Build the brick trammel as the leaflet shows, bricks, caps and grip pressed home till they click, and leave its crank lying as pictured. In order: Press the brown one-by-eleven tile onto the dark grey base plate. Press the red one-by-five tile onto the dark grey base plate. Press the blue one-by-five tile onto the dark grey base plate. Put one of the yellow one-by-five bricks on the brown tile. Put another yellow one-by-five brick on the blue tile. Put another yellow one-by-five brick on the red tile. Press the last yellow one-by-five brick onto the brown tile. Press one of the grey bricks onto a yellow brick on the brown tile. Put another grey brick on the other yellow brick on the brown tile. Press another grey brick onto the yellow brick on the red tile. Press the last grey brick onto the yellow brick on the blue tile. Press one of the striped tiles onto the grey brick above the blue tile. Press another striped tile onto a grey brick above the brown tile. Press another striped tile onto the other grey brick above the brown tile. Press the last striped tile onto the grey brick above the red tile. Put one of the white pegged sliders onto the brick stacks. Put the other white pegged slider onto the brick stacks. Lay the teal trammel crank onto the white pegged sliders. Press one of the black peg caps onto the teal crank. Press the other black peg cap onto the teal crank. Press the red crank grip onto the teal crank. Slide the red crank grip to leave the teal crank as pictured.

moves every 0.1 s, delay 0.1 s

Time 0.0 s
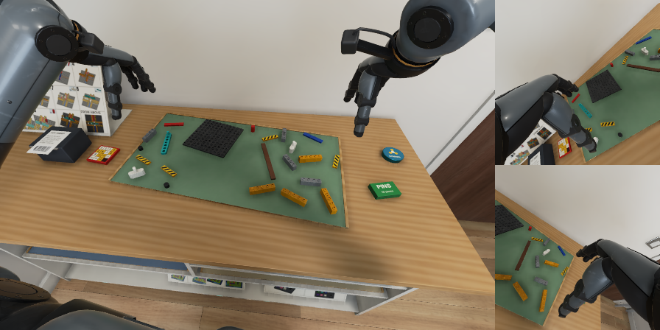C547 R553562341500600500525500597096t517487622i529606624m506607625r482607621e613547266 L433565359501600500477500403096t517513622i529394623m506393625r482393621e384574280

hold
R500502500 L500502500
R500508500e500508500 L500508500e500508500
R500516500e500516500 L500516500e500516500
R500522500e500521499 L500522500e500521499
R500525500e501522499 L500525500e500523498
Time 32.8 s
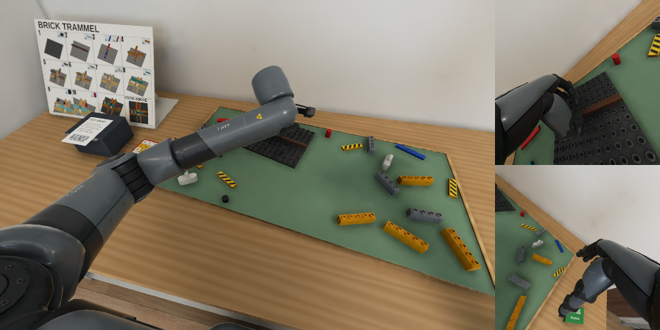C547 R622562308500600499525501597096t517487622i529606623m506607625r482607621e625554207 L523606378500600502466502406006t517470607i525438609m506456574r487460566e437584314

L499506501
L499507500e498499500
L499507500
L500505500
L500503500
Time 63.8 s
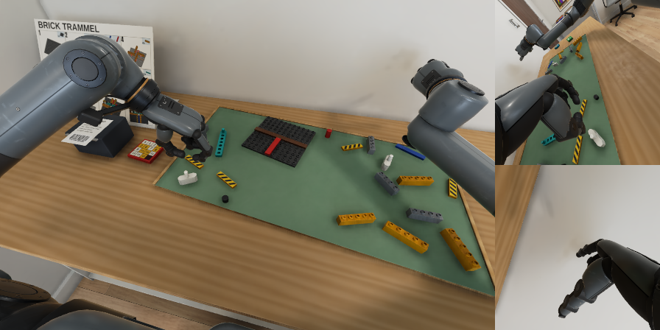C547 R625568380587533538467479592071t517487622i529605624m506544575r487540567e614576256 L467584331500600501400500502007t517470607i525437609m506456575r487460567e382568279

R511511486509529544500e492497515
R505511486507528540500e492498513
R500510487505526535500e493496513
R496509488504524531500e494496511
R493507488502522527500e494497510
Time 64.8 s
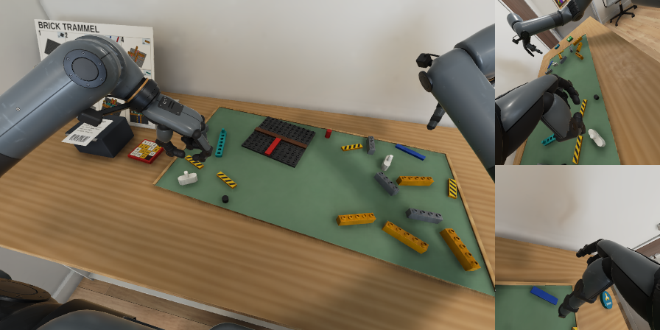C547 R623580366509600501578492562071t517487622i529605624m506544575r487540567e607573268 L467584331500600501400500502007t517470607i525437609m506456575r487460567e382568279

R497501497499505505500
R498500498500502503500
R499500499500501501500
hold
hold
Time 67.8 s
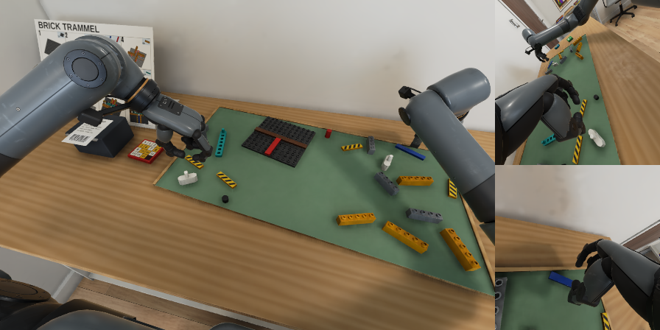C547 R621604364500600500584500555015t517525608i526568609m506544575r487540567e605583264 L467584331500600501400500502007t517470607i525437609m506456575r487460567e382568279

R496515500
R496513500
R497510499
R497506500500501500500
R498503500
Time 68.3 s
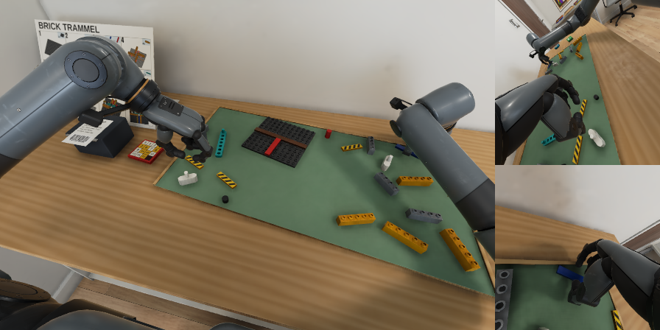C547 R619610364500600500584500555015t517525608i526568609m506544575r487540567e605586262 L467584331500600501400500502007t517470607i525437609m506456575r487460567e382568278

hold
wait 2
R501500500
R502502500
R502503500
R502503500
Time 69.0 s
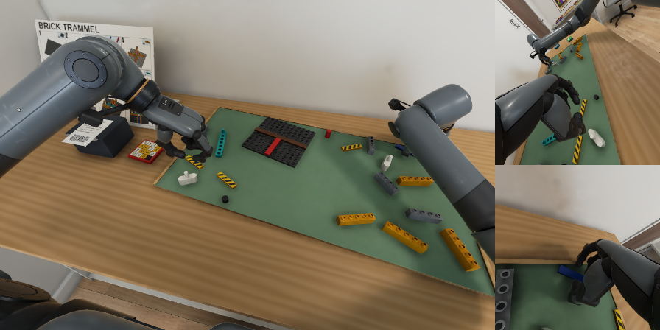C547 R619611364500600500584500554015t517525608i526568609m506544575r487540567e604586262 L467584331500600501400500502007t517470607i525437609m506456575r487460567e382568278

R502503500
R502503499
R502503499
R503503500
R500500500
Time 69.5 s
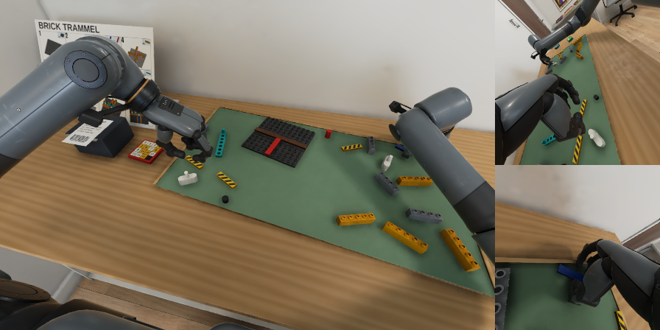C547 R620612364500600500584500554014t517525608i526568608m506544575r487540567e605586262 L467584331500600501400500502007t517470607i525437609m506456575r487460567e382568279

hold
Ri500501501
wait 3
Rt500501500
Rt500505500i500495500
hold
hold
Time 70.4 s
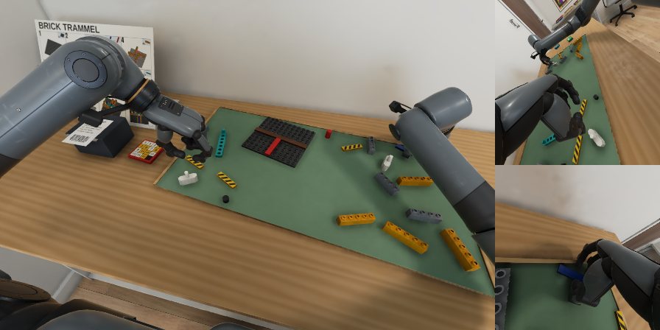C547 R620612364500600500584500554011t517527608i526566609m506544575r487540567e604586262 L467584331500600501400500502007t517470607i525437609m506456575r487460567e382568279

Ri500495500
Rt500501500i500495500
Rt500501500i500495500
Rt500502500i500495500
Rt500503500i500495500
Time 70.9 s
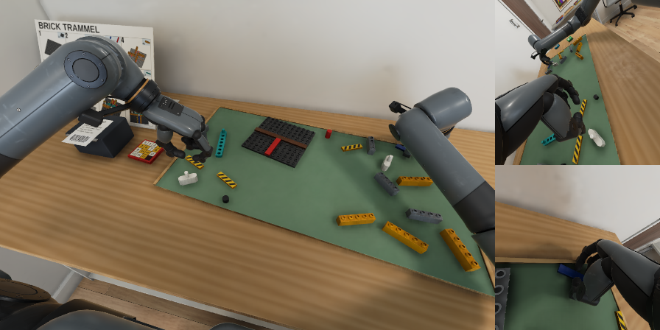C547 R620613364500600500584500554005t518530608i525559609m506544575r487540567e604586262 L467584331500600501400500502007t517470607i525437609m506456575r487460567e382568279

Rt500504500i500497500
Rt500501499i500499499m500500499r500500499
Rt500500499m500500498r500500498
R500500499m500500497r500500497
R500499499t500502499i500497499
R500497500m500500498
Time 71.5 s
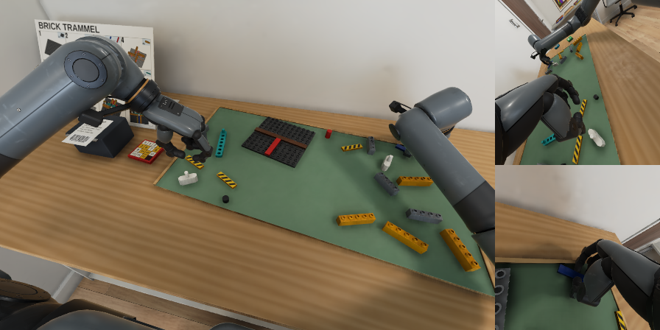C547 R620612364500600500584500554003t517531608i525557609m506544573r487540565e604586262 L467584331500600501400500502007t517470607i525437609m506456575r487460567e382568278

R500495500
R500492500
R500490500
R500488500r500501499
R500491500
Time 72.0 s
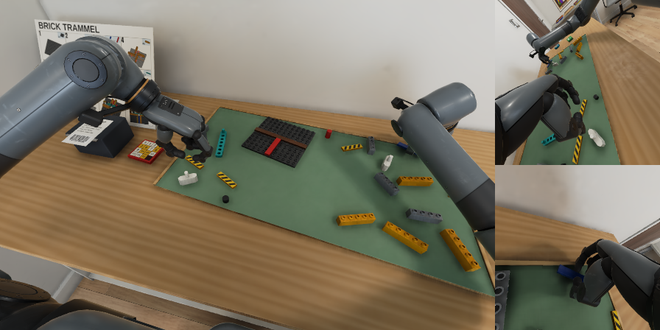C547 R620609364500600500584500554003t517531608i525557609m506544571r487540564e605585262 L467584331500600501400500502007t517470607i525437609m506456575r487460567e382568278

hold
hold
R499499501500499500500
R494495502500495500500
R486490504500490500500
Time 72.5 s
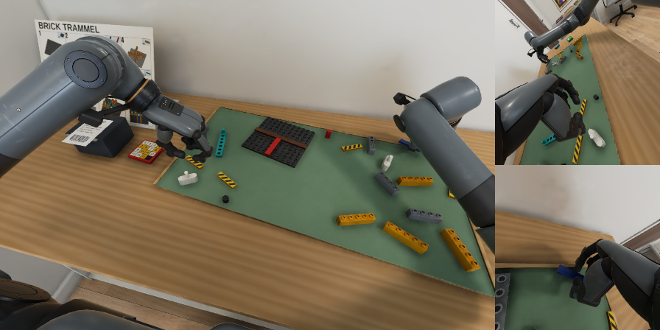C547 R620607364500600500583500556003t517531608i525557609m506544571r487541563e605584263 L467584331500600501400500502007t517470607i525437609m506456575r487460567e381568278

R472490508500482500500
R458492512500475500500
R449496514500470500500
R445499516500468501500
R444500516500467501500e493497510
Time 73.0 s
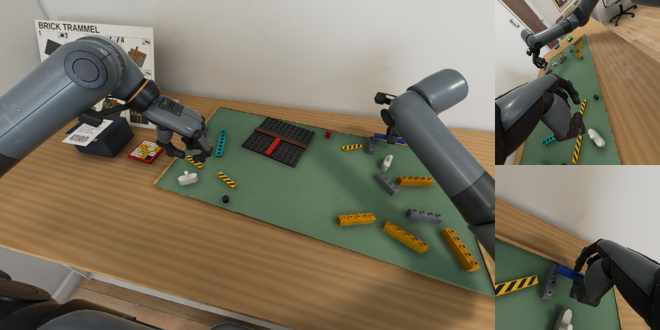C547 R599603370500600500552500586003t517531608i525557609m506544571r487541563e604585264 L467584331500600501400500502007t517470607i525437609m506456575r487460567e382568279

R443499516500467501500e492495513
R444499516500468501500
R443500517500467500500
R443500517501467500500
R443499516501467501500
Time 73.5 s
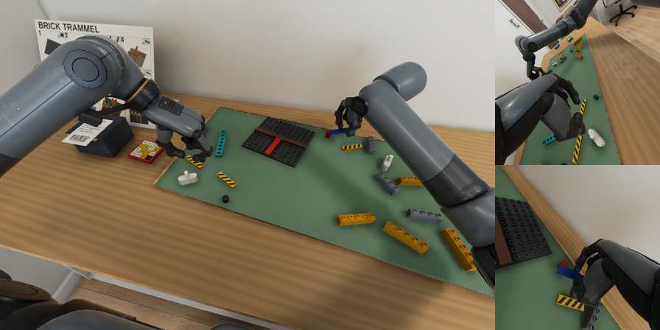C547 R568603379501600499491501600003t517531608i525557609m506544571r487541563e597582273 L467584331500600501400500502007t517470607i525437609m506456575r487460567e382568279

R443499516500467501500
R444500516500468501500
R448504515500470501500
R454508513500473501500
R469511509501480501500
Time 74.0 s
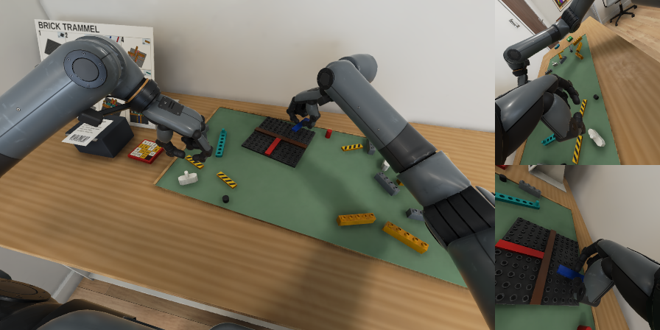C547 R538604388500600499436501577003t517531608i525557609m506544571r487541563e581575286 L467584331500600501400500502007t517470607i525437609m506456575r487460567e382568279

R484512505501487500500
R494508502501494500500
hold
R501500499500500500500
hold
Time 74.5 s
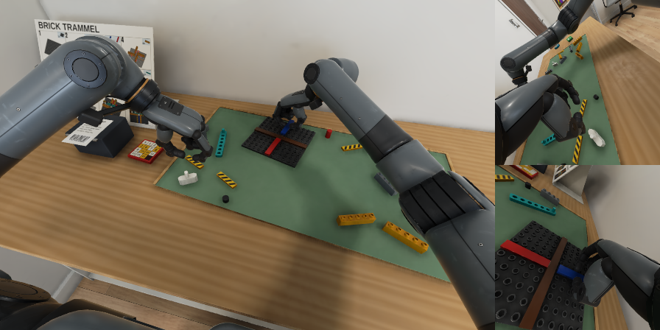C547 R531608390500600500424500565003t517531608i525557609m506544571r487541563e572571291 L467584331500600501400500502007t517470607i525437609m506456575r487460567e382568279

R500500500
R499502502500501501500
R498504502501502502500
R499504501
R500503501
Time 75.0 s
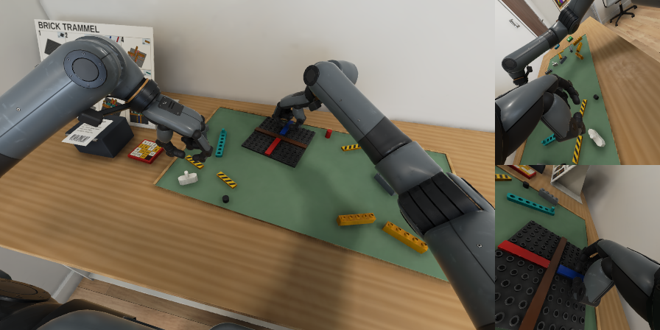C547 R530609390498600500425499566003t517531608i525557609m506544571r487541563e572572291 L467584331500600501400500502007t517470607i525437609m506456575r487460567e382568279

R500502500
R499502499
hold
R500502498
hold
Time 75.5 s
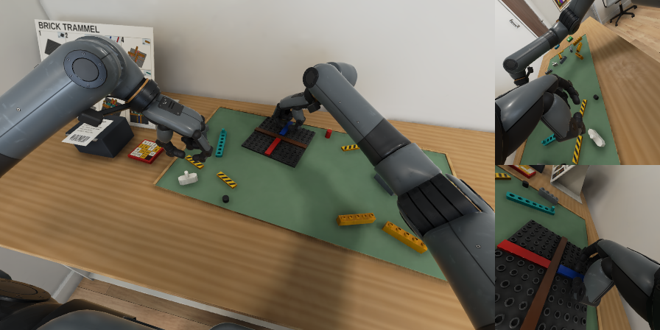C547 R530610390498600501425498566003t517531607i525557609m506544571r487541563e572573291 L467584331500600501400500502007t517470607i525437609m506456575r487460567e382568279

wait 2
Rt501501500i500499499
R501500500t501500500i500499500
Rt500499500i500501500
R500499499t500498500i500502500
R501497499500500499500t499497500i500503500
R502494500t500496500i501505500
R501495500500500499500t500499500i500505500m500500502r500499502
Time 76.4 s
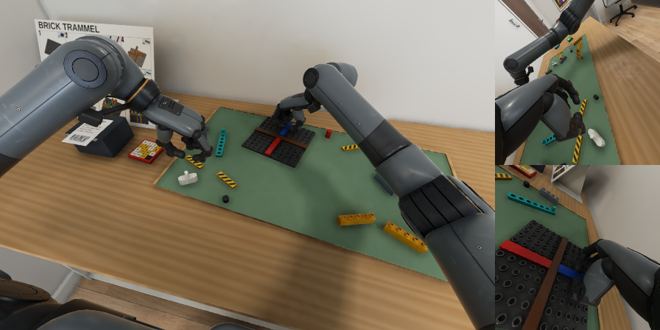C547 R530610390499600500425499566005t517529607i525558609m506544571r487541563e572573290 L467584331500600501400500502007t517470607i525437609m506456575r487460567e382568279

R500498500t500501500m500500503r500499503
Rt500502500
Rm500500502r500500502
Rt501502500i500497500
Rt500505500i499495500r500500501
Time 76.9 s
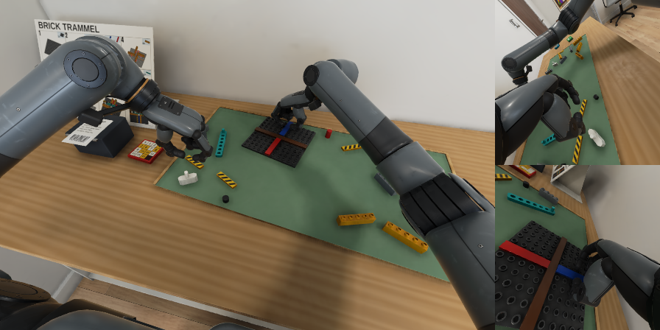C547 R530608390500600500425500566008t517529607i525563609m506544574r487540566e572572291 L467584331500600501400500502007t517470607i525437609m506456575r487460567e382568279

Rt500504500i499495500
Rt500503500i500495499
Rt500502500i499495499
Rt500502500i499495500
Rt500503500i500495500
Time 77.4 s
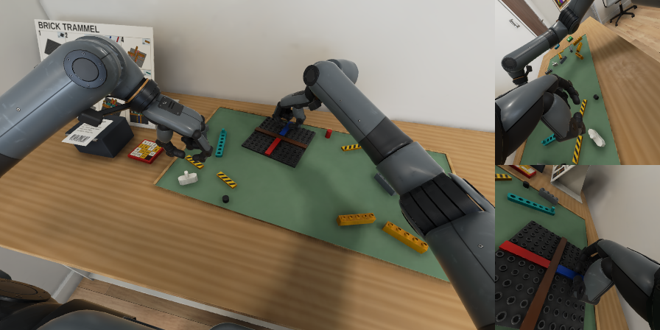C547 R530608390500600500425500566000t517534608i525556609m506544575r487540567e572572291 L467584331500600501400500502007t517470607i525437609m506456575r487460567e382568279

Rt500504500i500496500
Rt500504500i500497500
Rt500504500
R500501500t500504500
R500504500t500502500
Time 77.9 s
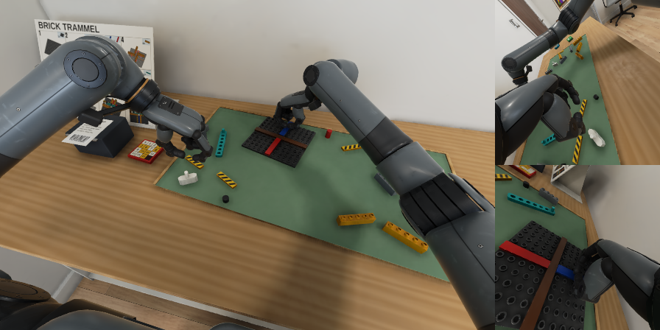C547 R530608390500600500425500566000t517538608i524551609m506544575r487540567e572572291 L467584331500600501400500502007t517470607i525437609m506456575r487460567e382568279

R500509500t501503498i500495498m500500499r500500499
R500510500t501502498i500497498m500500497r500500497
R500513500t501507497i499493496
R501513500t502512494i499489492m500500497r500500497
Rt503514493i499487491m500500497r500500497
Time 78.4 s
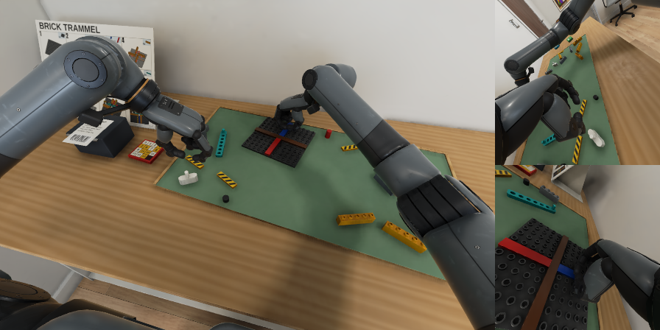C547 R530611391500600501425499566000t517540606i524549607m506544572r487540564e572573291 L467584331500600501400500502007t517470607i525437609m506456575r487460567e382568279

Rm500500497r500500497
Rm500500497r500500497
Rm500500497r500500497
Rm500500497
R501508499i499488493r500500498
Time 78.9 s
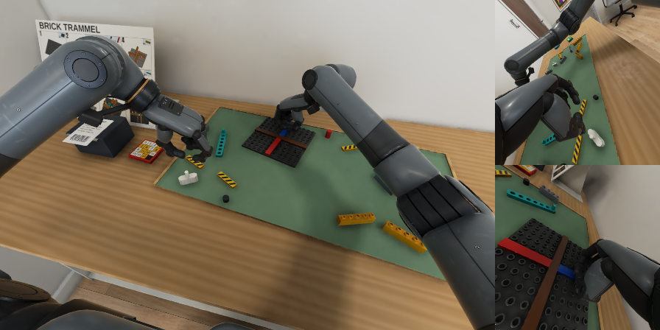C547 R530611391499600501425499566000t516541605i524549607m506544567r487540559e572573291 L467584331500600501400500502007t517470607i525437609m506456575r487460567e382568279

R501501500t503506497i500495496m500500501r500500501
R501494500t502495501i501507500m500500505r500500505
R503486498499503500500t501487502i501516502m500499507r500500507
R507480494500506500500t501486502i502516502m500500506
R520480485500510500500i501511502m500500504r500500504e529505488
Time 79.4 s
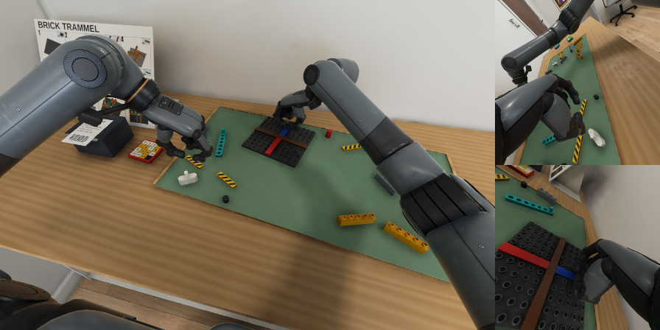C547 R531607389500600500427500569000t517534607i525558608m506543572r487540564e573572290 L467584331500600500400500502007t517470607i525437609m506456575r487460567e382568278

R534482477500514500500
R544489470500517500500
R549497466499518500500
R551500465499519500500
R551500465499519500500
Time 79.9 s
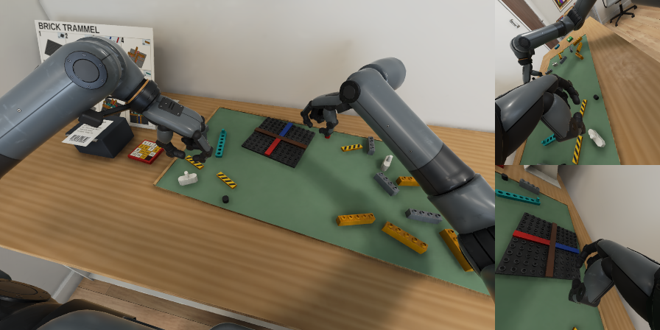C547 R552601375500600500450500587011t517527608i526566609m506543574r487540567e593580277 L467584331500600500400500502007t517470607i525437609m506456575r487460567e381568278

R552500464499519500500
R552501464499519500500
R552501464499519500500
R552500464499519500500
R551500465499519499500
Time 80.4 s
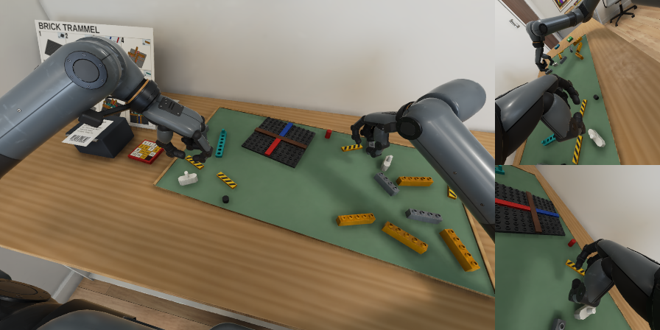C547 R580601355499600500485500599011t517527608i526566609m506543574r487540567e610586254 L467584331500600500400500502007t517470607i525437609m506456575r487460567e381568278

R551501465499519499500
R548502468499518500500
R543505471499516500500
R528509481500510500500
R513512492500505500500
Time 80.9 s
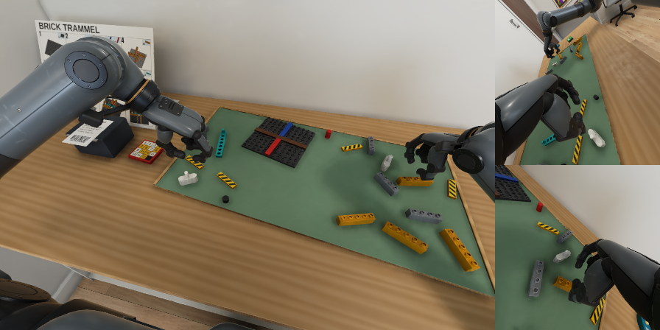C547 R606603337500600501518500598011t517527608i526566609m506543574r487540567e618586230 L467584331500600501400500502007t517470607i525437609m506456575r487460567e381568279

R505508498
R501503500
hold
hold
R500505498
R499510497500500499500
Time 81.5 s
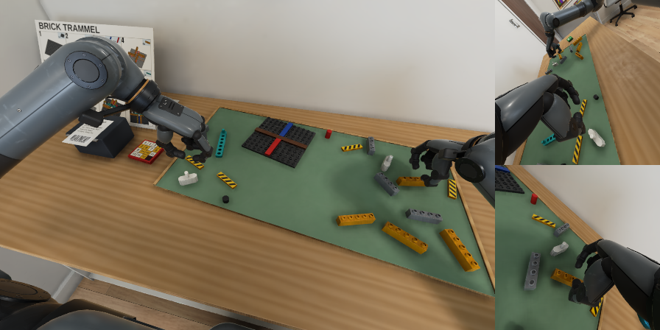C547 R607605336500600500520500598011t517527608i526566609m506543574r487540567e618587228 L467584331500600501400500502007t517470607i525437609m506456575r487460567e382568279

R499510498
R499509499
R500507500
R500505500
hold
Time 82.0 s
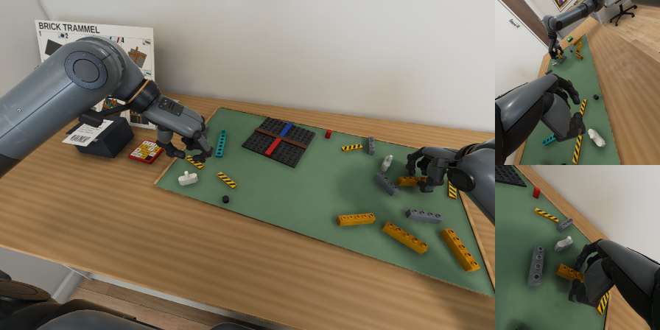C547 R607610336501600500520500598011t517527608i526566609m506543574r487540567e617588226 L467584331500600501400500502007t517470607i525437609m506456575r487460567e382568278

hold
hold
Rt500505500i500495500
hold
Ri500495500
Ri500495500
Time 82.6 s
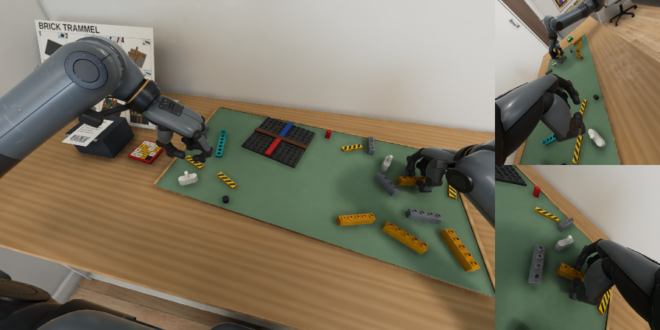C547 R607610335501600500520500598005t517531608i525561609m506543574r487540567e617588226 L467584331500600501400500502007t517470607i525437609m506456575r487460567e381568278

Rt500501500i500495500
Rt500497499i500499499
Rt500500499i500498498m500500499r500500498
Rt501502498m500500497r500500497
R500499500t501504499i500497499
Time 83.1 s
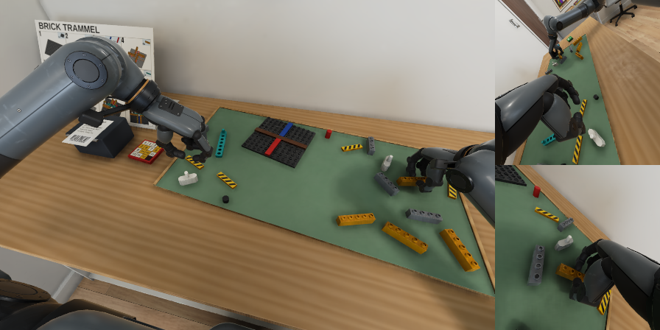C547 R607610335501600500520500598005t517530607i525558608m506544574r487540566e617588226 L467584331500600501400500502007t517470607i525437609m506456575r487460567e381568278

R500498500i500497499m500500497r500500497
R500492500t500503499m500500497r500500497
R500484500t500504499i499496499m500500497
R500477500m500500497r500500497
R500473500m500500497
